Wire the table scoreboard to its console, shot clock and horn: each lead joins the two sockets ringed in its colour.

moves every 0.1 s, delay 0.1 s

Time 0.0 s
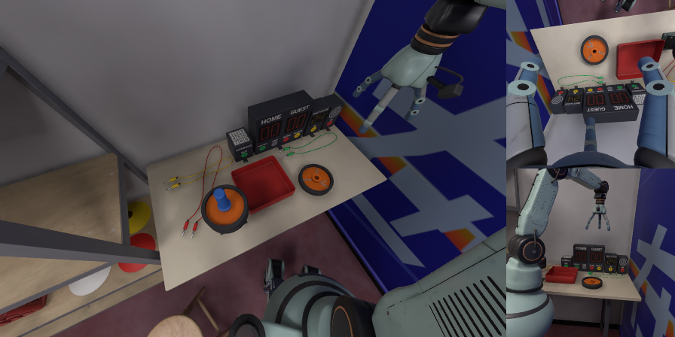C559 R575577337500600501402500520142t500418647i571541647m429541647e553511253

hold
B501500504
B503500513
B507499526
B510498540
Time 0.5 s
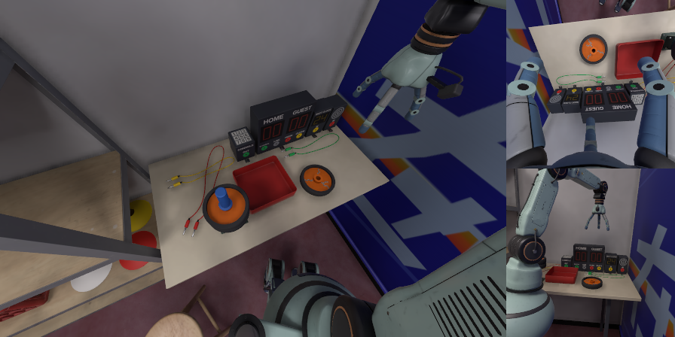C559 R575577338500600501402500520142t500418647i571541647m429541647e553511253

B513498551
B515499560
B517499567
B518499573
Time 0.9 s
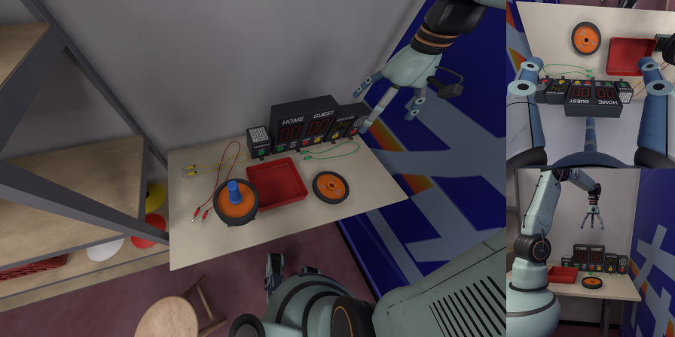C559 R575577337500600501402500520142t500418647i571541647m429541647e553512252

B519498576
B519498576
B518498573
B517499569
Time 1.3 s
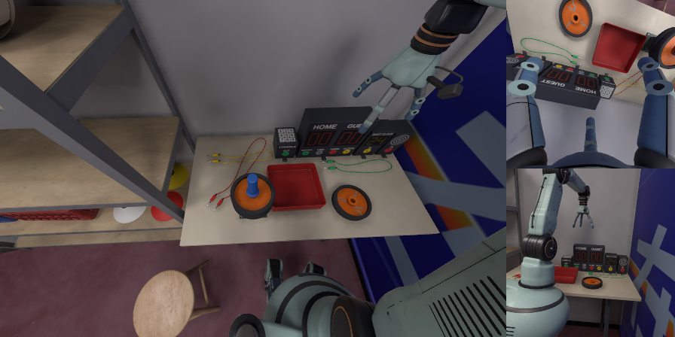C559 R575577337500600500402500520142t500418647i571541647m429541647e553512252

B515499561
B513499552
B510499542
B507499530
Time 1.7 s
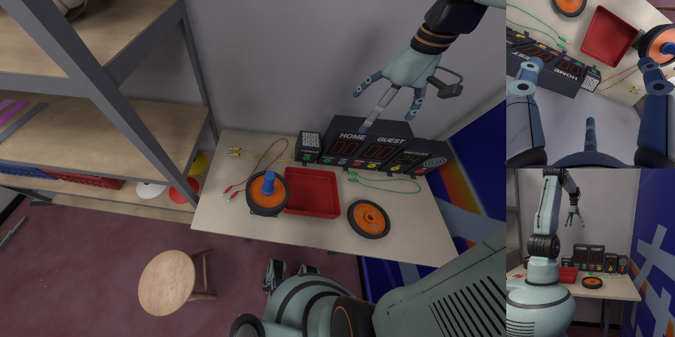C559 R575577337500600500402500520142t500418647i571541647m429541647e553511253

B504499516
hold
hold
hold
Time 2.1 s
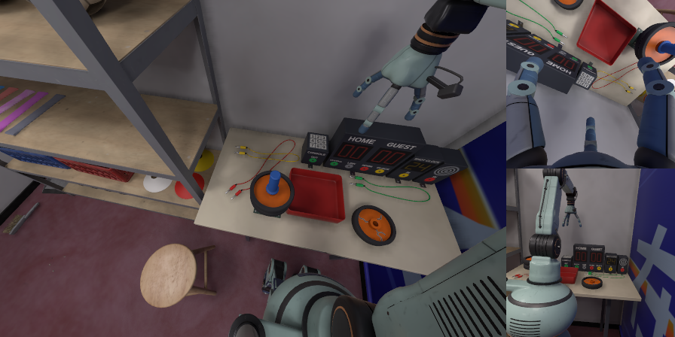C559 R575577337500600500402500520142t500418647i571541647m429541647e553511253

hold
hold
R499506499499501500500t500504500i496498500m504498500
R498513496499502500500t500512500i490494500m510494500
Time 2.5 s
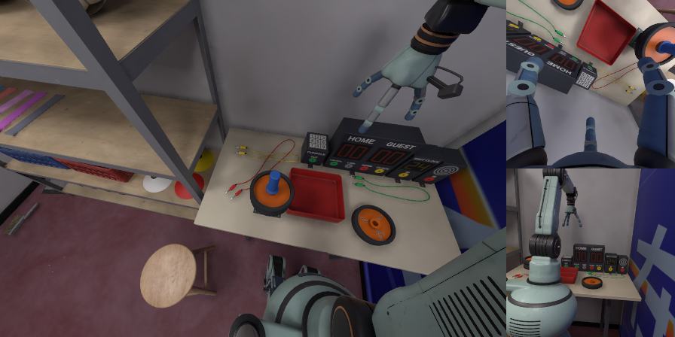C559 R575577337500600500402500520142t500418647i571541647m429541647e553511253

R496518495498503500500i490494500m510494500
R496521494498504500500t500510499i491495499m509495499
R496522495498504500500t500506500i491495500m509495500
R496522494498504500500t500505500i490495500m510495500
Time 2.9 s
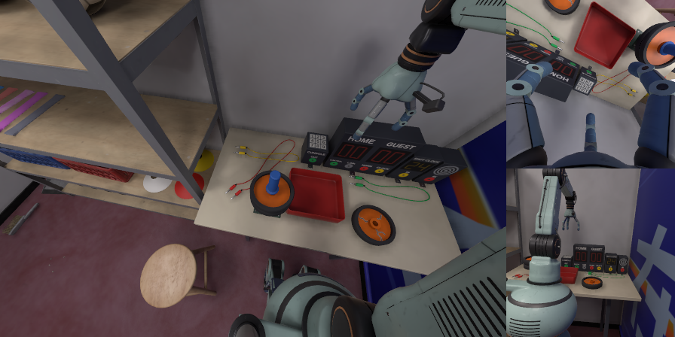C559 R574585335500600498403500525119t500432647i558534647m442534647e553511253

R495522494498504500500t500505500i490494500m510494500
R495522494498504500500t500507500i490494500m510494500
R495522494498504500500t500508500i490494500m510494500
R496522494498504500500t500508500i490494500m510494500
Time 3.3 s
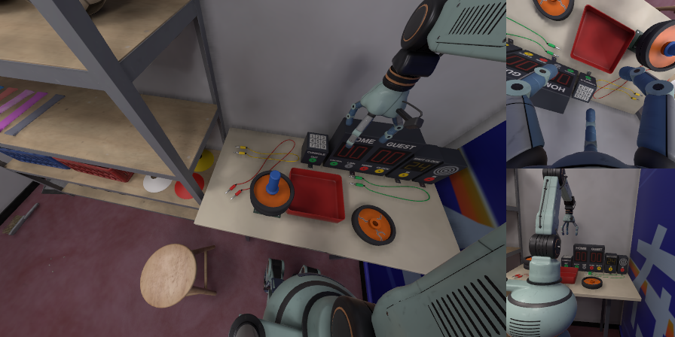C559 R572595333499600495405501531096t500439647i546527647m454527647e553512254

R496522494498504500500t500508500i490494500m510494500
R496522493498504500500t500508500i490494500m510494500
R496522493498504500500t500509500i489494500m511494500
R496522494498504500500t500511500i489494500m511494500
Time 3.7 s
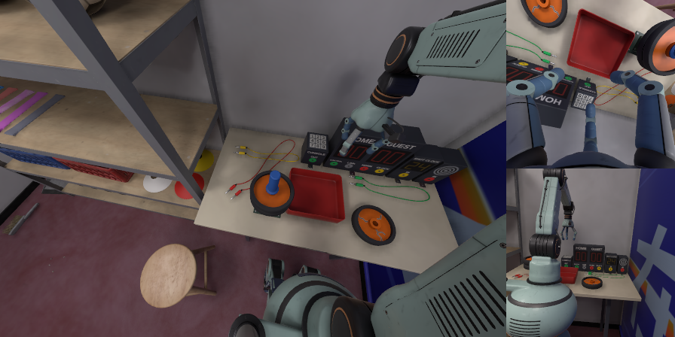C559 R570605330499600492407502537071t500450647i535520647m465520647e553512255

R496521494499504500500t500512500i489494500m511494500
R495522493499504500500t500512500i490494500m510494500
R495522493498503500500t500512500i495497500m505497500
R496522493498503500500t500513500i496497500m504497500
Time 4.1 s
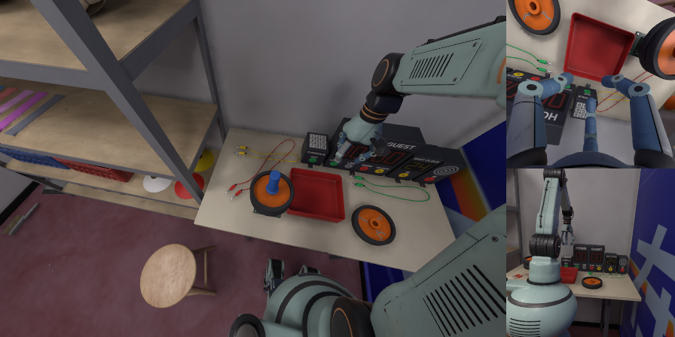C559 R568614327498599489409503542042t500464647i522513647m478513647e553513257

R496521493498504500500i499499500m501499500
R496521493499504500500t500509497i486492494m514492494
R495521493499504500500t500504500i499500500m501500500
R495522493498504500500t500509497i489494495m511494495
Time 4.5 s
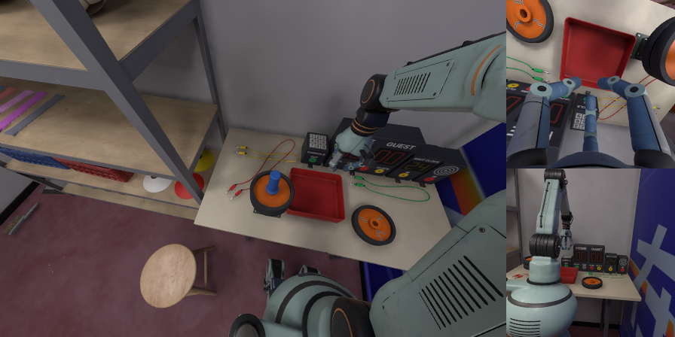C559 R566624324498599487412504547022t500477645i515508645m485508645e553514260

R496522493498504499500t500500501i506503502m494503502
R496522493499504499500
R495522493499504500500m493504503
R495522493498505500500
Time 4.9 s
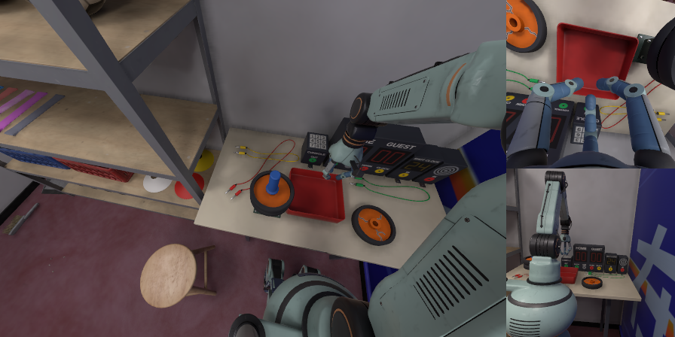C559 R564634321498599485415506552025t500478646i518510646m482510646e553516264

R495522493498505500500
R495522492498504500500
R495521492499504499500
R495521492499504499500
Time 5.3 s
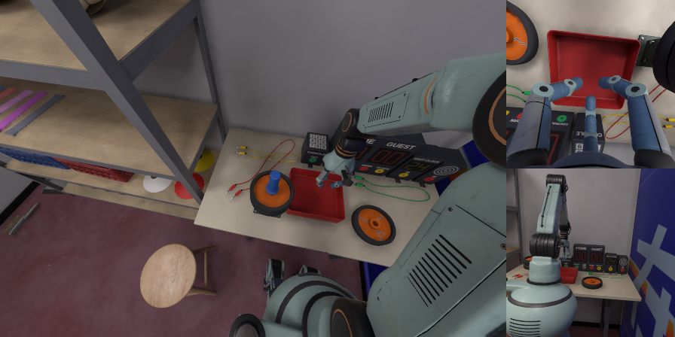C559 R562643317497598482419508558029t500478646i520511646m481511647e554519269

R496520493499504500500
R497521493498504500500
R497520493499503500500
R497520492499503500500
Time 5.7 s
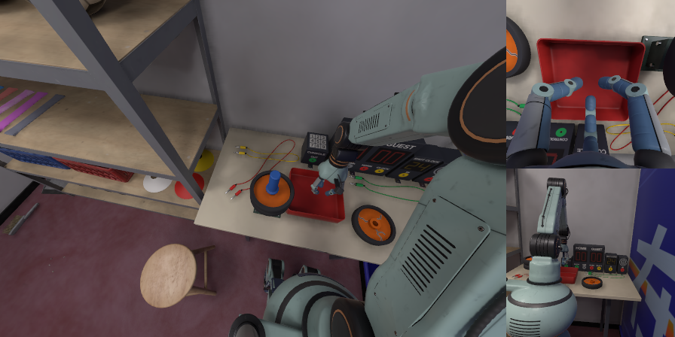C559 R560652314496598480422510562029t500478646i520511646m481511647e554522274

R497518493
R498515495
R499508497
hold
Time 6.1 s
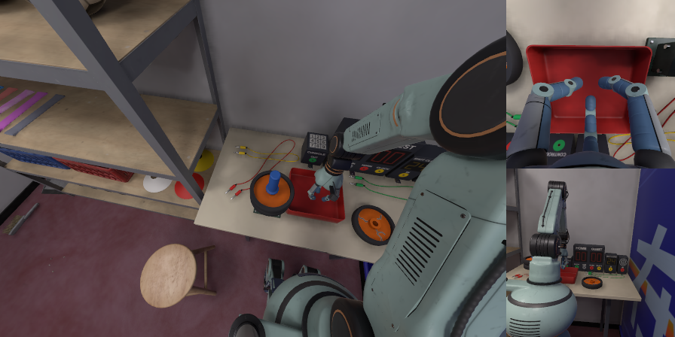C559 R559659312496598479424510564029t500478646i520511646m481511647e555525278

hold
R500500500
R500502500
R500511499
R499520498
